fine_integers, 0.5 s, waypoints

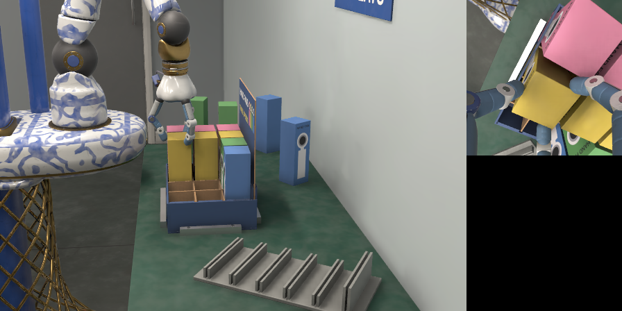R 299 -184 180, 2 5 -100, 100 -5 2, 59, tips 0 -33 146, 34 20 147, -35 19 147. Base. Camera 195 -1552 569, 16 94 -31, 99 -17 0
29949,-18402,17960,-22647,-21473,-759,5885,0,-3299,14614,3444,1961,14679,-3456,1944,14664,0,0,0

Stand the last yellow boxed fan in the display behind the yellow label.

29939,-18536,18148,-22645,-21470,-761,7167,0,-4220,14613,4025,2308,14694,-4127,2281,14680,-8,6,0
